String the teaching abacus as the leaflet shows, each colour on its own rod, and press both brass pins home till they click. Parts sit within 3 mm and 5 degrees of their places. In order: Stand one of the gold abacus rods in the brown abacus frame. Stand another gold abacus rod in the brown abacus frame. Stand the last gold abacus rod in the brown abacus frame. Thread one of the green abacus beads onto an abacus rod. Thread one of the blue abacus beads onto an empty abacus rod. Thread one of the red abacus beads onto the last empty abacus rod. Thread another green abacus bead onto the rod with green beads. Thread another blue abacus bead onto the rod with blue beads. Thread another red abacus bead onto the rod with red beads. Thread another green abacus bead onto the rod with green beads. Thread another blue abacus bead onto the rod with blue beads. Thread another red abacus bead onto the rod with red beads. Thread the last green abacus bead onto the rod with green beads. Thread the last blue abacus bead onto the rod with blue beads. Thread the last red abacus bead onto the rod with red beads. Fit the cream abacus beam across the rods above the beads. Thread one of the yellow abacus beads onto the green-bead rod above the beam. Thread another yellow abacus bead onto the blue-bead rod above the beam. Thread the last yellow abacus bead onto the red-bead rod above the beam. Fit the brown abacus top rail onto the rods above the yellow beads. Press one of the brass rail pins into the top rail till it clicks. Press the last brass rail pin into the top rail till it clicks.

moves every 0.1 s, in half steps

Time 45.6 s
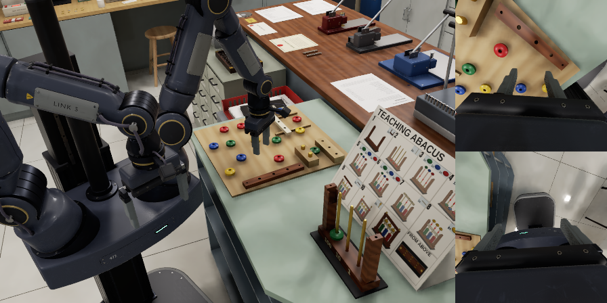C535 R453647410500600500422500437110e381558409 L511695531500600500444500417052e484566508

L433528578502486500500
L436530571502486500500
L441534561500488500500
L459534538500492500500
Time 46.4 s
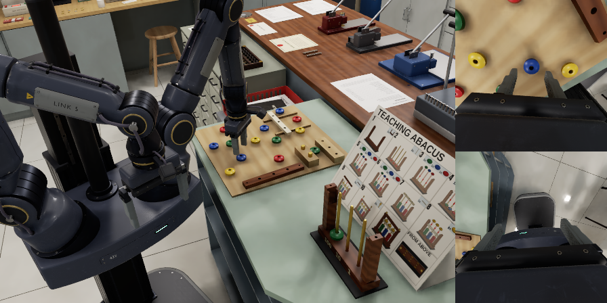C535 R453647410500600500422500437110e381558409 L495706548500600500454500411052e491574521

L498518498
L498540498
L498546500
L500534500500498500460
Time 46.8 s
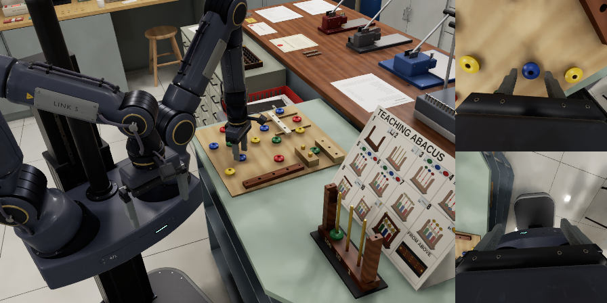C535 R453647410500600500422500437110e381558409 L495713548500600500454500411052e493579527

L498520500500498500460
L498508500500500500460
L498502500500500500460
L500500500500500500490
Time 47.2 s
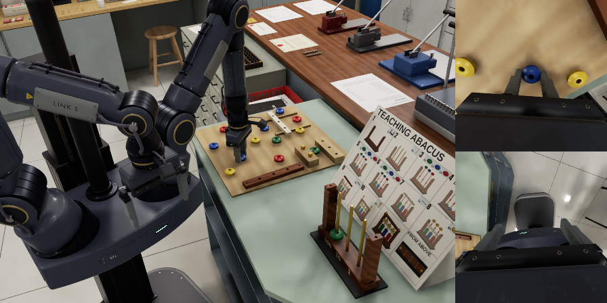C535 R453647410500600500422500437110e381558409 L495716548500600500455500411035e494582529

L500500500500500500490
L500500500500500500490
hold
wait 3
L500486498
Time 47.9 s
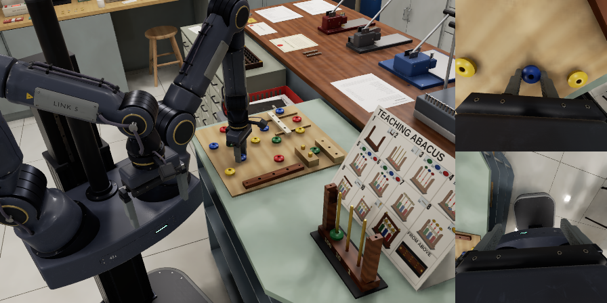C535 R453647410500600500422500437110e381558409 L495716548500600500455500411034e495582529

L505470495500502498500
L527462486500506498500
L550462478500508500500
L571462465500510502500
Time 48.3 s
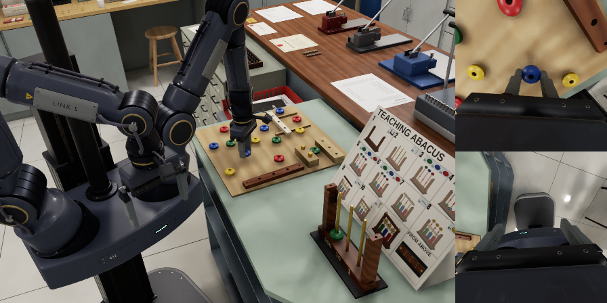C535 R453647410500600500422500437110e381558409 L501709545500600500451500413034e495577521

L582458455500512500500
L583456449500514498500
L582456442500516500500
L579456438500516500500
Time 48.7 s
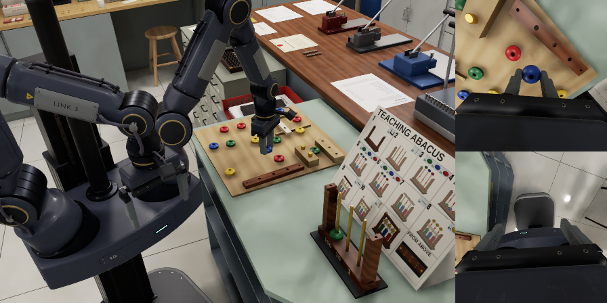C535 R453647410500600500422500437110e381558409 L520700535500600500442500418034e495572508

L576456431500516500500
L570458430500516500500
L566458428498516498500
L565458422498518498500
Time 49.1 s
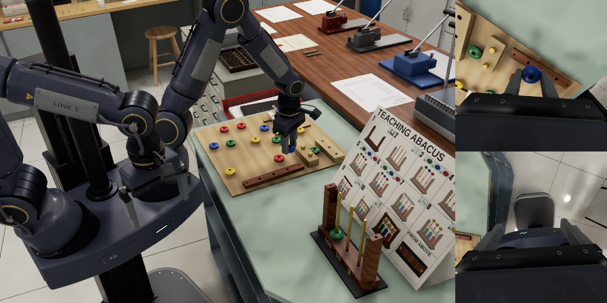C535 R453647410500600500422500437110e381558409 L536691520500600500433500426034e493569502

L560458417500518500500
L555458414500518500500
L549458413498518500500
L545458408498518500500
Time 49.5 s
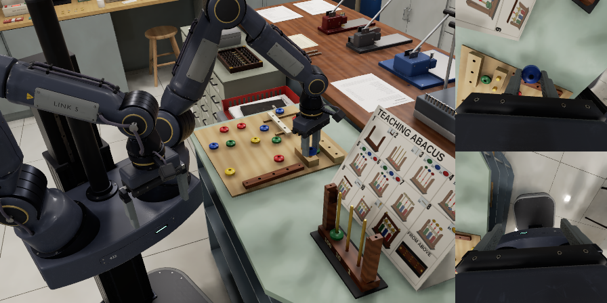C535 R453647410500600500422500437110e381558409 L549681501500600500423500436034e493568497

L539462407500518500500
L534462404500518500500
L530462404498518500500
L524464403498516500500
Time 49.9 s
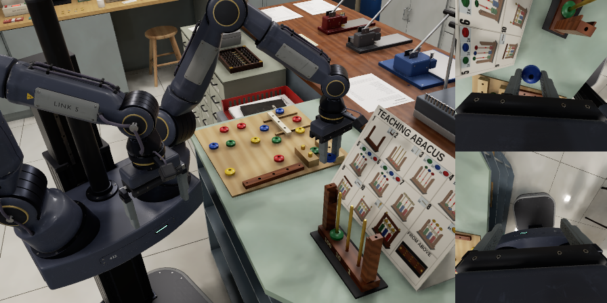C535 R453647410500600500422500437110e381558409 L558673480500600500415500447034e495569491

L518466400500516500500
L513468393500516498500
L507472396500516498500
L501476393500516500500
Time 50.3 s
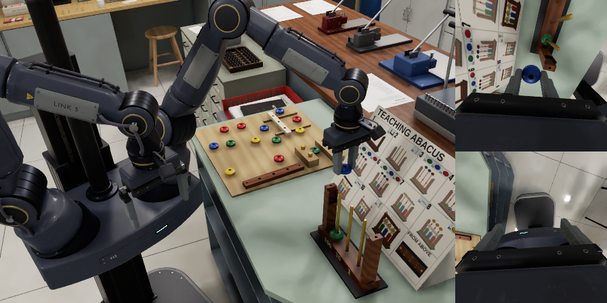C535 R453647410500600500422500437110e381558409 L561667457500600501409501458034e498571483

L495482396498514500500
L490494399498514500500
L486506413500512500500
L489518443500508500500
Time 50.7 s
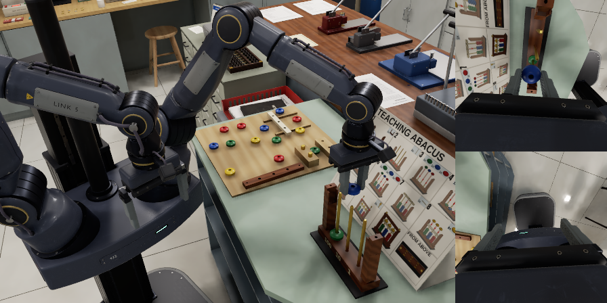C535 R453647410500600500422500437110e381558409 L560666435500600501405500468034e500574474

L492524472
L495516491
hold
L498498502
hold
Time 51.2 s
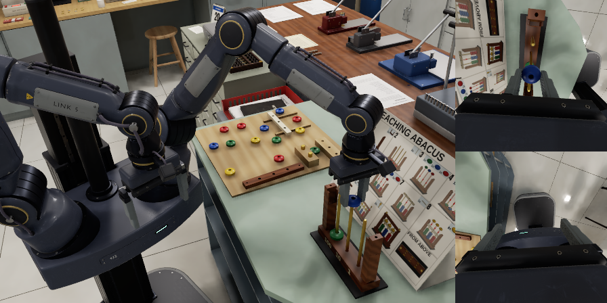C535 R453647410500600500422500437110e381558409 L560669432500600500405500469034e502576471

hold
hold
L498510502
L498524502
L496538501
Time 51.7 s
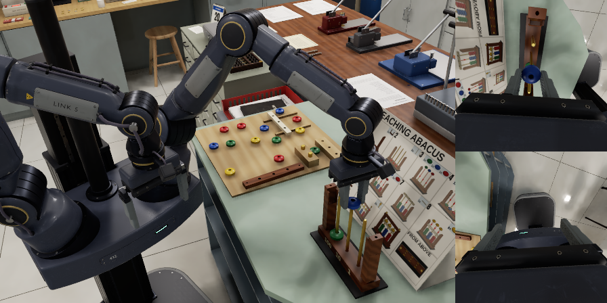C535 R453647410500600500422500437110e381558409 L560672432500600500405500469034e502576471

L496546499
L498562500
L498576502
L498566502
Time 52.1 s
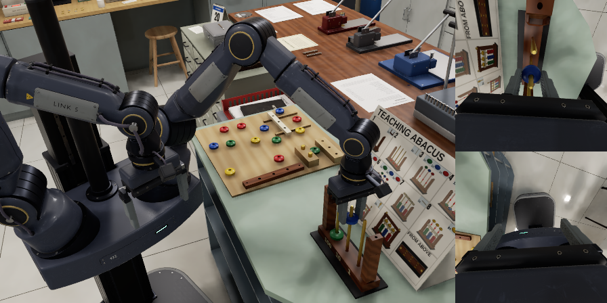C535 R453647410500600500422500437110e381558409 L560685432500600500405500469034e507581467

L498550502498500500518
L498524500
hold
hold
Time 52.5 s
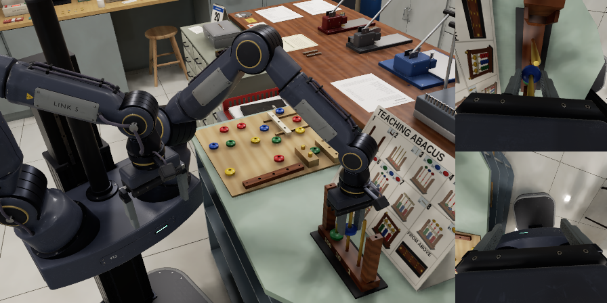C535 R453647410500600500422500437110e381558409 L560693432500600500405500469034e509584466

L498496502
hold
hold
hold
